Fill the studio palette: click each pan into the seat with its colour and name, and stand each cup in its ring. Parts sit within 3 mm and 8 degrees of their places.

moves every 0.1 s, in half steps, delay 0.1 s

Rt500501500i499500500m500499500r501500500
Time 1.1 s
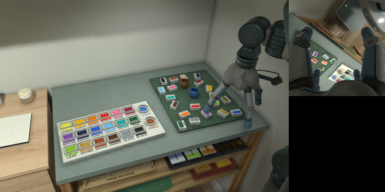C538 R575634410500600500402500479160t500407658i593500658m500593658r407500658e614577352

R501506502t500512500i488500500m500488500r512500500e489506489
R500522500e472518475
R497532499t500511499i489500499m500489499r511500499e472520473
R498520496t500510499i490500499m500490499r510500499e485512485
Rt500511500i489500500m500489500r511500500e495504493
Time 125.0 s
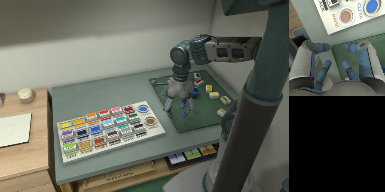C538 R536665441499600500572500569053t500463657i536500658m500536657r464500658e588577399

R626506539501564497500
R627510536501564497500
R627514536502564499500
R628518538500564500500
R626520539499564498500
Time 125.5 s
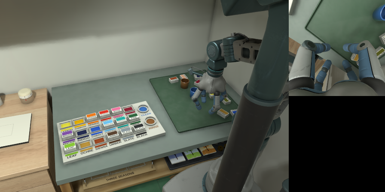C538 R570668451499600500599500516053t500463657i536500658m500536657r464500658e596577389

R626522539501564497500e509496522
R617522537501564497500
R602522532502564499500
R576520527502554499500
R551516518501538497500
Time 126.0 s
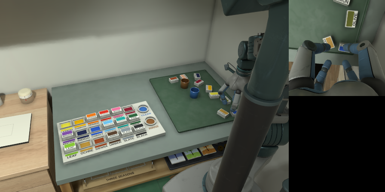C538 R600674461499600500591501458053t500463657i536500658m500536657r464500658e598577395

R525510509501522497500
R508504503
hold
hold
hold
R497520503500498500500
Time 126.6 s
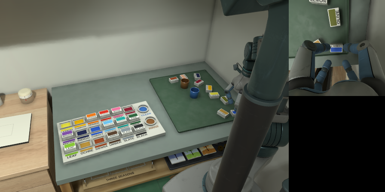C538 R606676462500600500584500446053t500463657i536500658m500536657r464500658e599577398

R496540506
R496544506
R498534501
R499522498
R500514500
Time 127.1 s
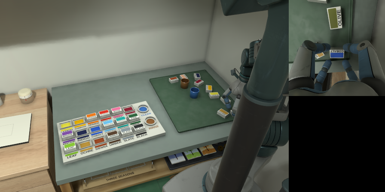C538 R605684463500600500584500446053t500463657i536500658m500536657r464500658e599578404

R500510500
Rt500505500i494500500m500495500r506500500
hold
Rt500505500
Rt500501500i498500500m500499500r502500500
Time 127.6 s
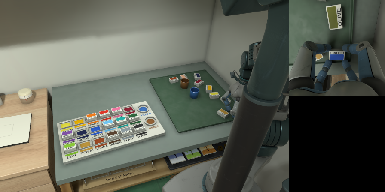C538 R605686463500600500585500447048t500467658i533500658m500533657r467500658e599578405

Rt500505498i491500497m500492497r509500497
Rt500509496i484500493m500485494r516500493
R500498500t500512495i480500491m500481492r520500491
R500480500r519500492
R496460500500498500500i482500493
R484454498500488500500
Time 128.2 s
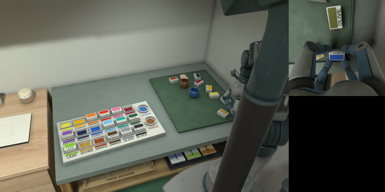C538 R605683463500600500585500447043t500469657i530500657m500531657r469500657e599578404

R465460495500474500500
R433472489498454501500
R403482484498436501500e490498480
R380492480500426500500e488500487
R372498477500424500500
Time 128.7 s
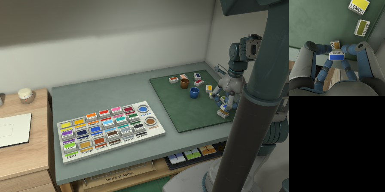C538 R588675460500600500599500483043t500469657i530500657m500531657r469500657e597577397

R367500477498424501500
R365500477498424501500
R367500477498424501500
R367500477498424501500
R365500477499424503500
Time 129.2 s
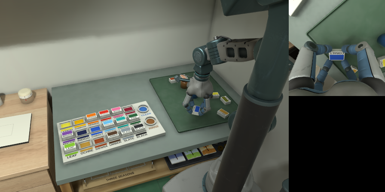C538 R553675453501600500586499552043t500469657i530500657m500531657r469500657e590577399

R365500477501426502500
R367500477501426502500
R367500477500424500500
R367500477498424501500
R365500477499426503500
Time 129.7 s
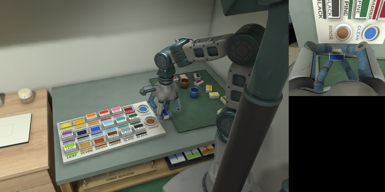C538 R517675447501600500531499595043t500469657i530500657m500531657r469500657e572577409

R368500478501426502500
R368500478501426502500
R367500477500424500500e402528519
R367500477500424500500
R370502478499424503500
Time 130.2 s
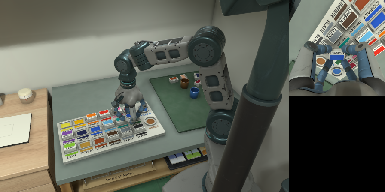C538 R481675440501600500463500593043t500469657i530500657m500531657r469500657e546582416

R370502478499426503500
R384502481501426502500
R404502483501428502500
R435504490501444502500
R461504494501464502500
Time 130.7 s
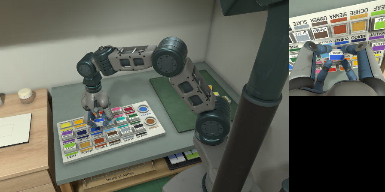C538 R451676435501600500413501549043t500469657i530500657m500531657r469500657e519591416

R484502498501484502500
R496500500
R500500500501500502500
hold
hold
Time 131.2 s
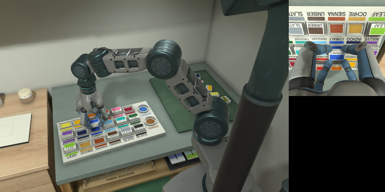C538 R448676434500600500408500539043t500469657i530500657m500531657r469500657e515593416

R501512502
R502526504
R503528503
R503522501
R500516500
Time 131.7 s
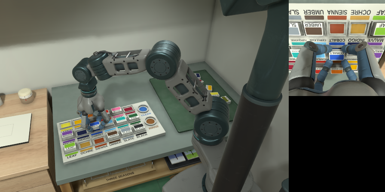C538 R448681435500600500408500539043t500469657i530500657m500531657r469500657e515594416

R498510501t500507498i487501495m500487496r514501495
R500506500t500502499i495500498m500496498r505500498
Rt500499500i501500500m500501500r499500500
Rt500497500i503500500m500503500r497500500
Rt500496500i504500500m500504500r496500500
Rt500497500
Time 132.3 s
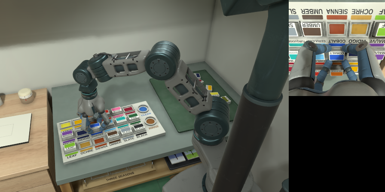C538 R448683435500600500408500539048t500467657i533500657m500534657r467500657e514594417

hold
Ri502500500r498500500
R500496500t500499500i502500500r498500500
R500484500m500501500
R500474500t500504501i494500500m500496501r506500500
R502478499t500510501i488500500m500490501r512500500
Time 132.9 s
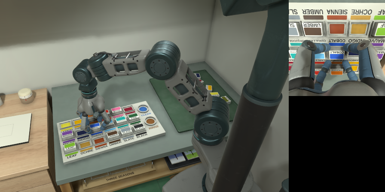C538 R448681435500600500408500539054t500464657i537500657m500536657r463500657e514594417

R500488500t500511500m500489500r512500500
Rt500512500i488500500m500488500r512500500
R500500500t500503499i497500499m500496499r503500499
R502508499t500506497i491500496m500491496r509500496
R502518499t500501499i498500499m500498499r502500499
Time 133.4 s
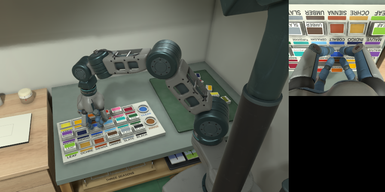C538 R448679435500600500408500539028t500477657i523500657m500524657r477500657e515593416

R500528500t500506498i492500497m500492497r508500497
R498534501t500508497i488500495m500489495r512500495
R498538501t500510496i485500493m500485493r515500493
Ri490500495m500489495r511500495
R492514506t500505500m500494498r505500498
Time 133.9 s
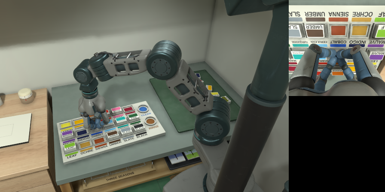C538 R449681434500600500408500539008t500485652i510500651m500512651r490500651e514594416

R493496505i496500498
R493484505r504500498
R498474501i496500498
R500474500t500496501i503500501m500501500r497500500
R500482500t500485503i516500504m500514503r484500504
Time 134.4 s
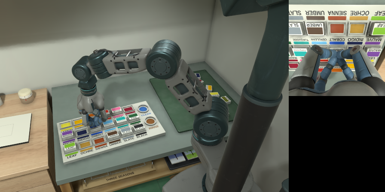C538 R448678435500600500408500539006t500487653i510500652m500512652r490500652e515593416

R500492500t500478504i525500505m500523505r475500505
Rt500481504i523500505m500522505r477500505
Rt500490502
Ri506500501r494500501
R500496500m500502500
